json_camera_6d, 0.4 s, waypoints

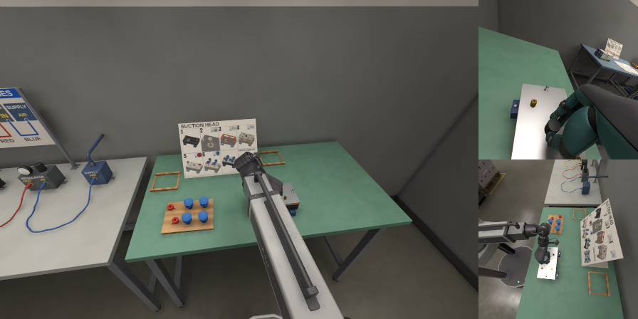R 152 149 860, 9 60 80, 92 25 -29, 15, tips 15 29 122, 24 60 122, 7 58 123, -8 28 64, -17 31 57. Base. Camera 1612, 0 -77 -63
{"arm": {"position": [0.152, 0.149, 0.860], "rotation": [0.375, -0.761, 0.530, 0.922, 0.249, -0.295], "gripper": 0.015, "thumb": [0.015, 0.029, 0.122], "index": [0.024, 0.060, 0.122], "middle": [0.007, 0.058, 0.123], "ring": [-0.008, 0.028, 0.064], "little": [-0.017, 0.031, 0.057]}, "base": [0.000, 0.000, 0.000]}

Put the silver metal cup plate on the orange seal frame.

{"arm": {"position": [0.152, 0.149, 0.860], "rotation": [0.375, -0.761, 0.530, 0.923, 0.249, -0.294], "gripper": 0.020, "thumb": [0.015, 0.027, 0.122], "index": [0.024, 0.062, 0.123], "middle": [0.007, 0.060, 0.122], "ring": [-0.008, 0.028, 0.063], "little": [-0.016, 0.031, 0.058]}, "base": [0.000, 0.000, 0.000]}
